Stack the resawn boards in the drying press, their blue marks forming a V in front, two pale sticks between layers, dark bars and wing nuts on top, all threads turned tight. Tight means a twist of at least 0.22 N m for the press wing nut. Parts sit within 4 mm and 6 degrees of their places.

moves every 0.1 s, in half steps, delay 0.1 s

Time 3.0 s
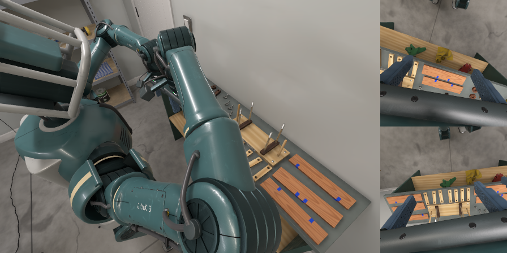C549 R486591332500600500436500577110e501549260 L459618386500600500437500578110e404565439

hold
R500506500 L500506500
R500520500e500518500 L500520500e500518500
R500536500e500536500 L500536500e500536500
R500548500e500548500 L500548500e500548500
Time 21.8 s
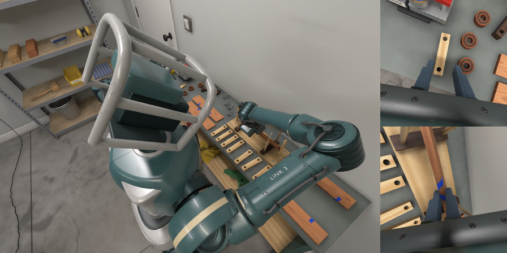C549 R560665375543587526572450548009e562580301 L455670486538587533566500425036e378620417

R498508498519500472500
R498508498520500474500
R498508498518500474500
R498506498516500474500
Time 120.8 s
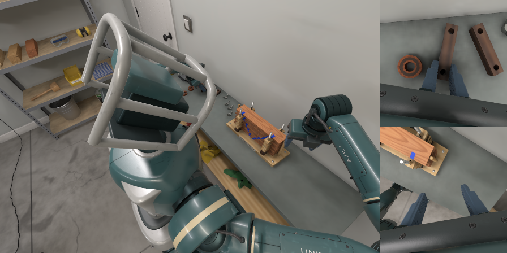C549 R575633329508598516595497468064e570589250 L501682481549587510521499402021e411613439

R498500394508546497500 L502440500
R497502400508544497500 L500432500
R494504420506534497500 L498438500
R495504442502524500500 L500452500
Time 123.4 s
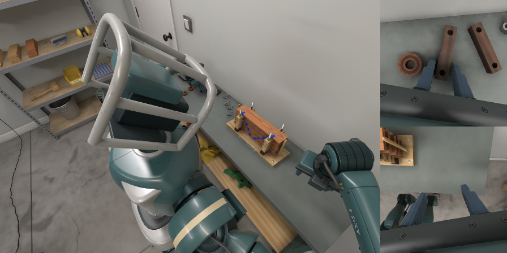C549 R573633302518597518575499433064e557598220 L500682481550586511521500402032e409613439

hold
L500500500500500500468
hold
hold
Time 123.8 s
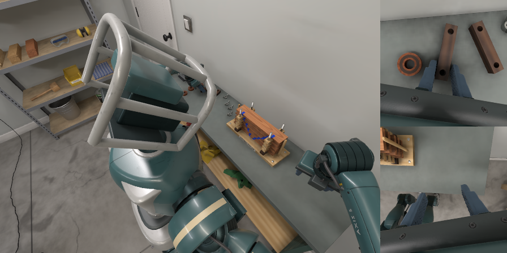C549 R573633302518597518575499433064e557598220 L500682481550586511521500402023e409613439

hold
L500496500
L500480500
L500460500
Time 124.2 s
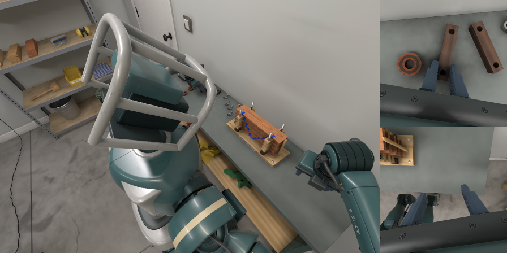C549 R573633302518597518575499433064e557598220 L500682481550586510521500402021e409613439

L500442500
L500432500
L500438500
L498452500
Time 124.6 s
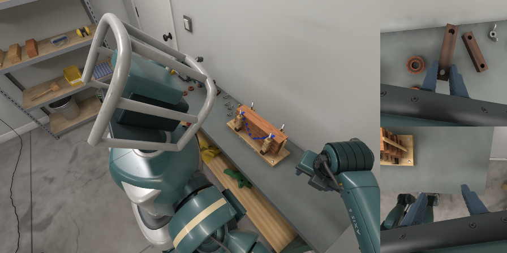C549 R573633302518597518575499433064e557598220 L500669481550586511521500402021e407611438

L500474500
hold
hold
hold
L510494479500498500500
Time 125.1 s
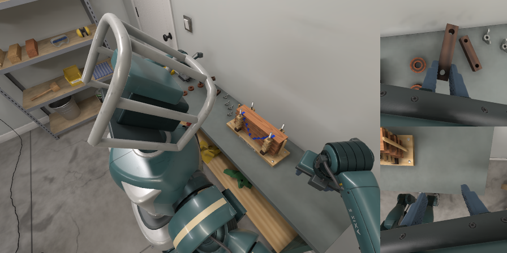C549 R573633302518597518575499433064e557598220 L499664481550586511521500402021e406610438

L522484458500494500500
L534474435500492500500
L540470418500490500500
L545468407500490500500
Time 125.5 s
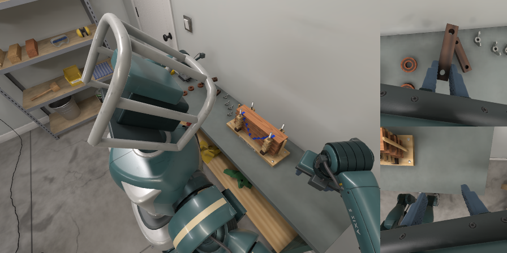C549 R573633302518597518575499433064e557598220 L503662473549586512524500403021e406610437

L547466407498490500500
Re500500502 L547466407498488500500e533488513
L549466405498488500500
L547466405500488500500
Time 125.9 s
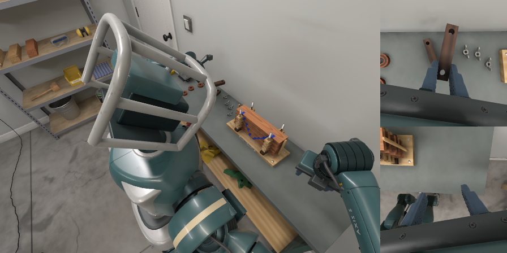C549 R573633302518597518575499433064e557598220 L512655453548586516531500405021e410609439

L547468405500488500500
L547468407498488500500
L547466407498490500500e582478512
L547466407500490500500e589472508
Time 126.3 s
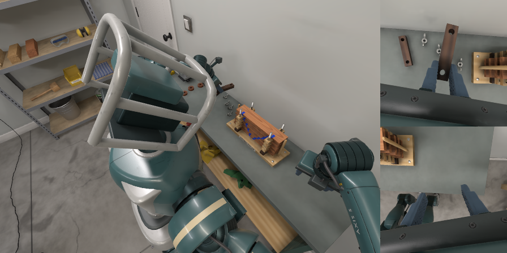C549 R573633302518597518575499433064e557598220 L522648433546586520539500408021e424606442

L547468405500488500500e600470501
L547468405500488500500e608470492
L547466405498488500500e609468484
L545470407498488500500e608468474
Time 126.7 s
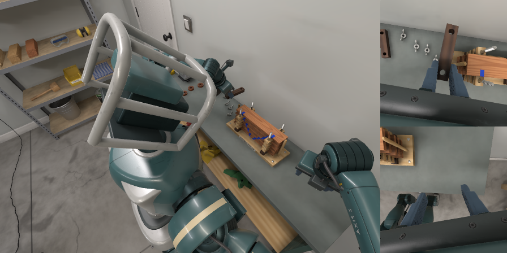C549 R573633302518597518575499433064e557598220 L531641413544587524547500412021e445600442

L544478413500490500500e603470466
L534496433500492500500
L522514456
L510516481
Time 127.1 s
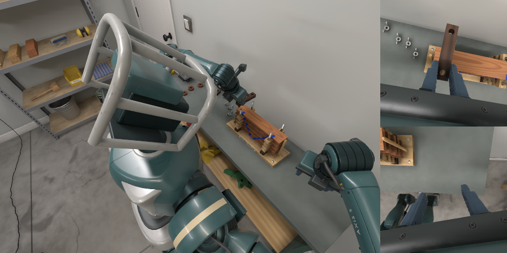C549 R573633302518597518575499433064e557598220 L540636395542587527553500415021e465594436

L503508494500500498500
L500500500
L498500500500500500500
hold
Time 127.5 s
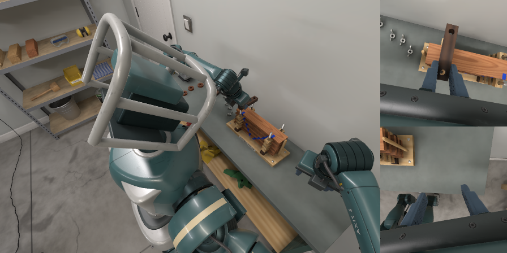C549 R573633302518597518575499433064e557598220 L541638392542587527554500416021e468595435

L500502502
L498506504
L498514502
L500516500
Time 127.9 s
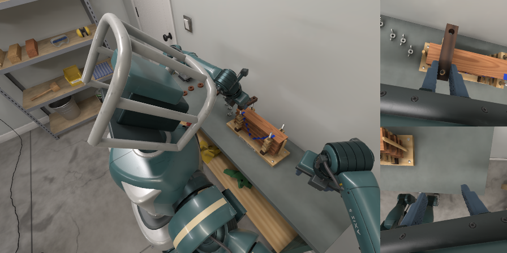C549 R573633302518597518575499433064e557598220 L540639393542587527554500416021e468595435

L500512500
L500504500
hold
hold
L500514498502500502500
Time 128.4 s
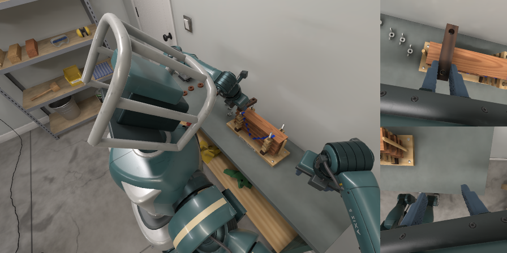C549 R573633302518597518575499433064e557598220 L540641393542587527554500416021e468597435

L500528498
L502534498
L502530500
L500524500
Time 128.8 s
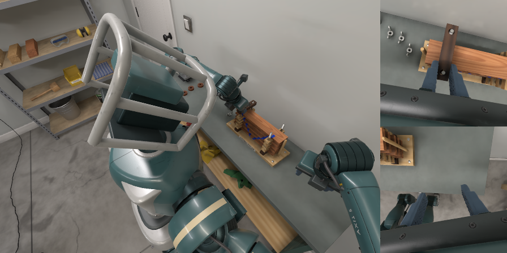C549 R573633302518597518575499433064e557598220 L541646392541587528554501416021e469599435

L498516500
L498508500
L500504500500500502500
hold
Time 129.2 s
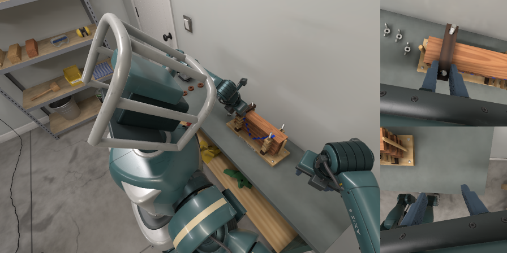C549 R573633302518597518575499433064e557598220 L541650392542587527554501416021e469601435

hold
L500502500500500500513
hold
L500500500
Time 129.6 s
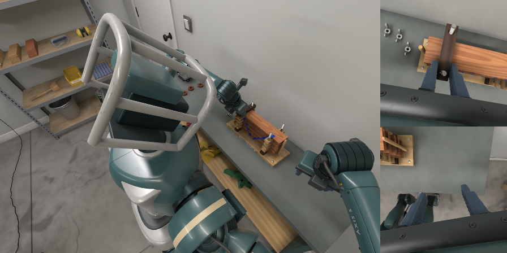C549 R573633302518597518575499433064e557598220 L541650392541587528554501416027e469601435

hold
L500496500
L500478500
L500454502
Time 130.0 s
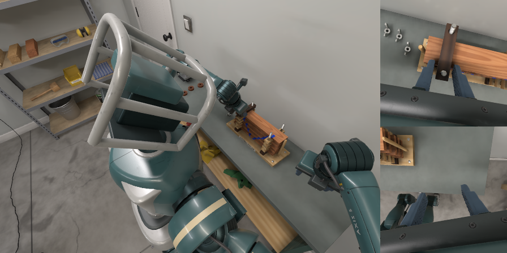C549 R573633302518597518575499433064e557598220 L541650392541587528554501416034e469601435

L497430510500498500500
L490418523500496500503e474458504
L475438553500494500500e449472515
L461468580500492500500e422496527
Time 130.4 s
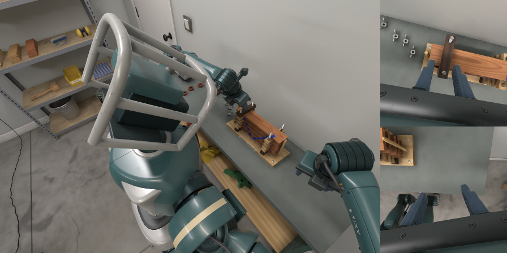C549 R573633302518597518575499433064e557598220 L540637395541587528555501416034e467595435

L455498595500490500500e410516531
L455512597500490498500e414522522
L457526594500488500500e414528520
L458534592500490500500e423528511
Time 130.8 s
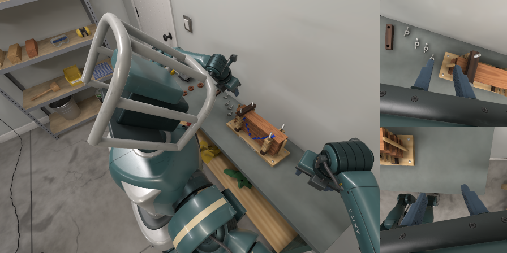C549 R573633302518597518575499433064e557598220 L532634413539587531560501420037e449596441

L458544590500490500500
L458552586500490500500
L462558582500490500500
L463562580500490500500
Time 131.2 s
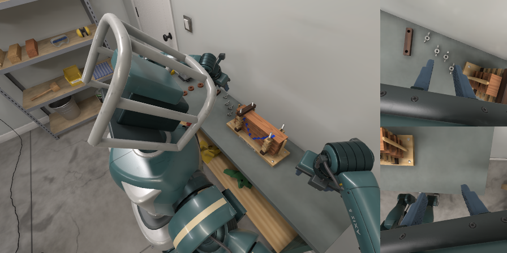C549 R573633302518597518575499433064e557598220 L523643432537587533566500425037e433603443

L465566578500492500500
L465568574502492500500
L468570567502492500500
L470568561500494500500
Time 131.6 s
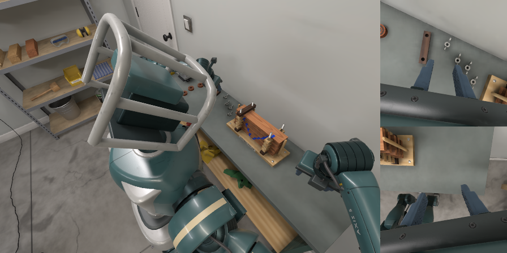C549 R573633302518597518575499433064e557598220 L516656449535587535571500429037e422608442

L477556550500494498500
L483540536
L492522517
hold
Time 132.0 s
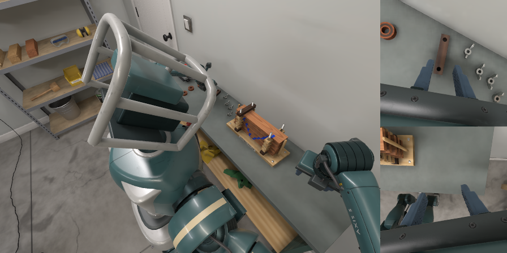C549 R573633302518597518575499433064e557598220 L512668460534586537574499432037e417611441

hold
hold
hold
L502520500
L502542502e512502503
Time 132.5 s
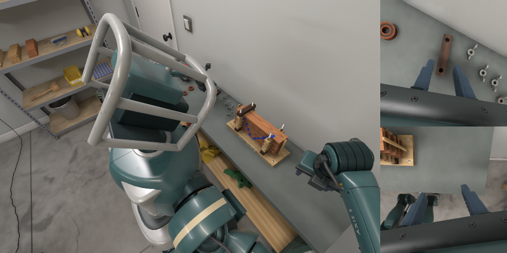C549 R573633302518597518575499433064e557598220 L511669460535586537574500432037e417612441

L502554502498500502500
L502548500
L500538498
L500524500
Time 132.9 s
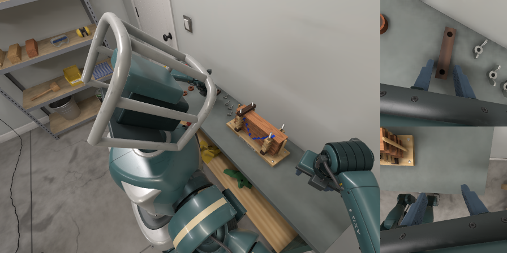C549 R573633302518597518575499433064e557598220 L512680461534587536574500432037e420613442

L500512500
hold
hold
L500498500500500500463
hold
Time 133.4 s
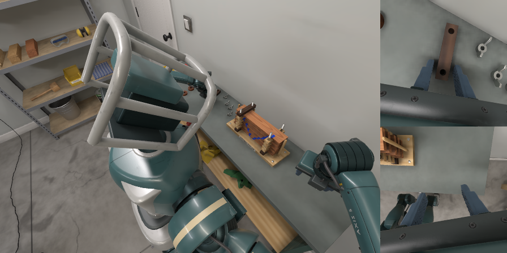C549 R573633302518597518575499433064e557598220 L512682460534587536574500432037e420614442

hold
hold
hold
hold
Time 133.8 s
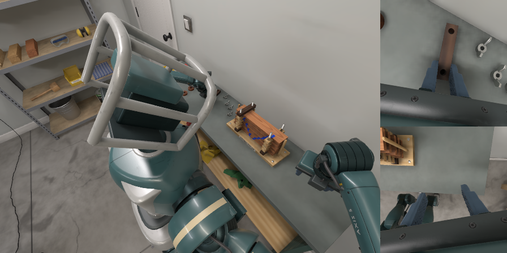C549 R573633302518597518575499433064e557598220 L512682460534587536574500432021e420614442

L500496500
L500480500
L500462500
L500444500
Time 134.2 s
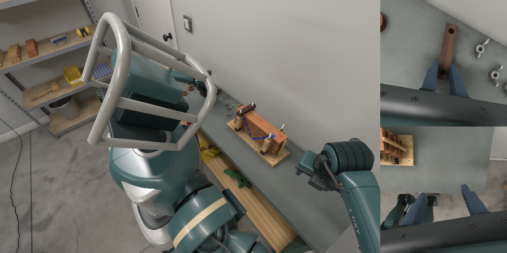C549 R573633302518597518575499433064e557598220 L512679461534587536574500432021e420613442

L500432500
L500436500
L500452500
L500476500
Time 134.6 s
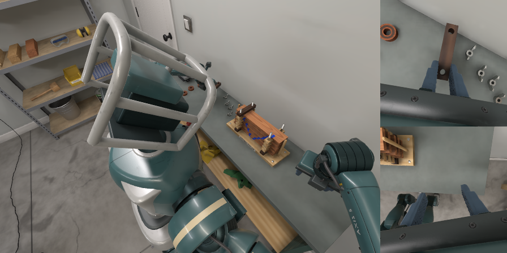C549 R573633302518597518575499433064e557598220 L512666461534587536574500432021e418611441

L500492500
hold
hold
L502478496
L507454489
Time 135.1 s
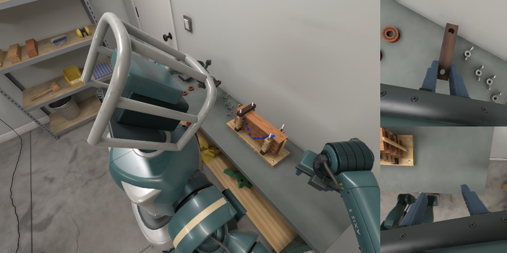C549 R573633302518597518575499433064e557598220 L511664461534587536574500432021e417610441

L519438468500502500500
L531436443500504500500e531478505
L541446422500506500500
L548458411500506500500
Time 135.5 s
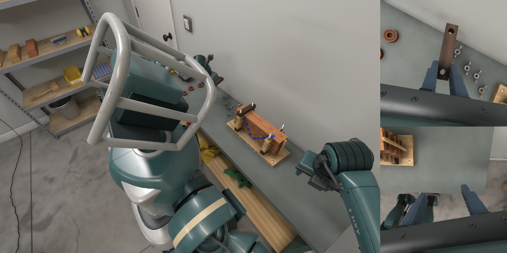C549 R573633302518597518575499433064e557598220 L515653454534587536573500431021e421607442

L551466407498506500500
L551468405498508500500
L551470403498508500500e582476498
L551472405500508500500e584472494
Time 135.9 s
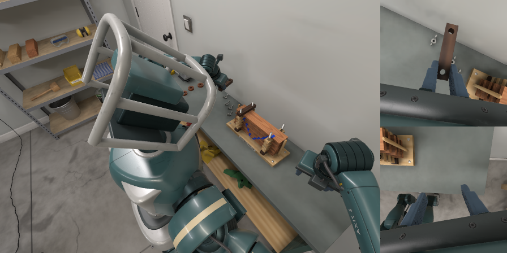C549 R573633302518597518575499433064e557598220 L525645434536587534569499428021e434604443

L553474405500508500500
L551476405498508502500
L551478403498506502500
L553480403500506500500
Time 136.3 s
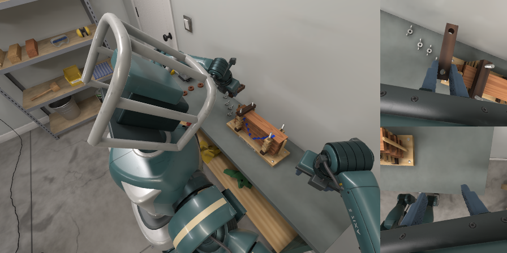C549 R573633302518597518575499433064e557598220 L535640414537588531565500424021e453598440

L553482403500508500500e593476459
L553482403498508500500e586472454
L551486403498508500500e583478448
L551490403500508500500
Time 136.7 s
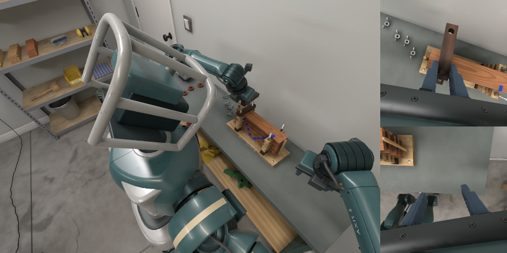C549 R573633302518597518575499433064e557598220 L545636393537588529561500421021e473593432

L553490403500508500500
L553492403500508500500
L551498405500508500500
L548506411500506500500
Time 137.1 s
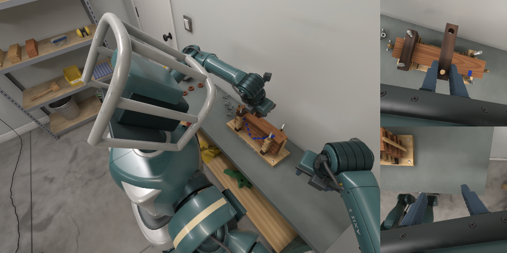C549 R573633302518597518575499433064e557598220 L556634372538588527557501418021e490591418

L536518434498504500500
L522528458498504500500
L510520481
hold
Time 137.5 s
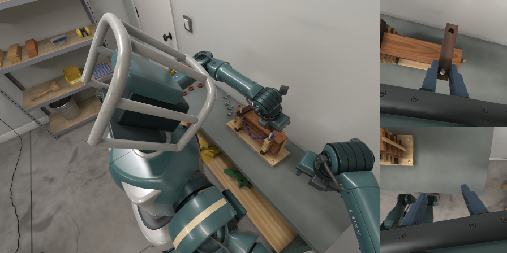C549 R573633302518597518575499433064e557598220 L563637357538589525554501416021e499592406

hold
hold
L498504502
L498506502500502500500
L498506500
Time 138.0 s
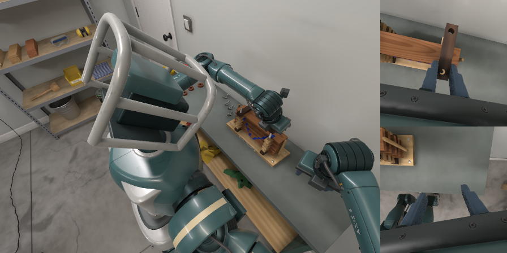C549 R573633302518597518575499433064e557598220 L563638356539589525553500415021e500592406

L498504500
L500510500
L500514500
L500512500
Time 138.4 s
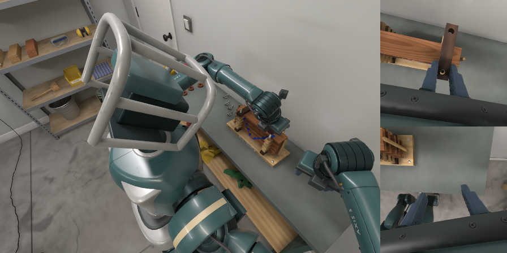C549 R573633302518597518575499433064e557598220 L563640357539589525553500415021e500593406

hold
hold
hold
L500514500
L500528500
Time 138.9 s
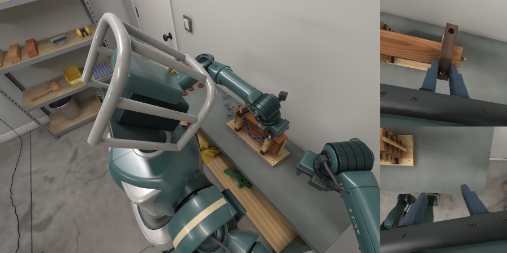C549 R573633302518597518575499433064e557598220 L563641357539589525553500415021e500594406

L500534500502500502500
L500530500
L500524498
L500516498
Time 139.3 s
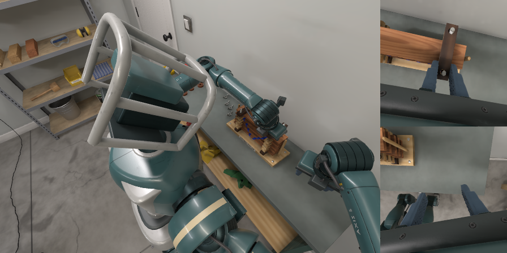C549 R573633302518597518575499433064e557598220 L563647357538589526553502415021e501597406

L500508500
hold
hold
L500502500498500502513
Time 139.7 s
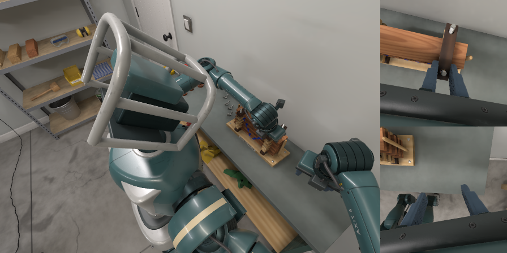C549 R573633302518597518575499433064e557598220 L563649356539589526553501415021e501598406

hold
hold
hold
L498488498
